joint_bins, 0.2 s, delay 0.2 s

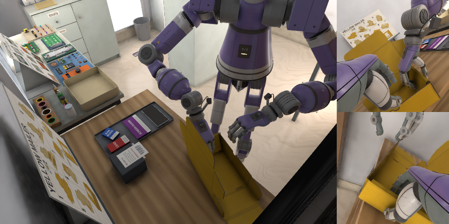R joints 56 45 -79 107 34 -43 29, 408 -74 38, 1 1 -100, 73 68 1, 36, tips 15 24 124, 21 75 125, 4 76 125, -12 73 121. L joints 25 43 -38 120 48 -37 -8, 395 40 137, 24 -33 -91, -55 73 -41, 30, tips 15 -24 124, 21 -70 125, 4 -69 126, -12 -70 122. Torso joints 513. Base. Camera 1012 45 883, -64 -30 -71, -35 93 -8

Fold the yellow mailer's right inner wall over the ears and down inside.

128 128 127 128 129 127 127 51 129 131 128 128 126 128 128 126 128 128 128 128 128 128 128 128 128 128 128 81 128 128 128 128 128 128 128 128 128 128 128 128 128 128 128 128
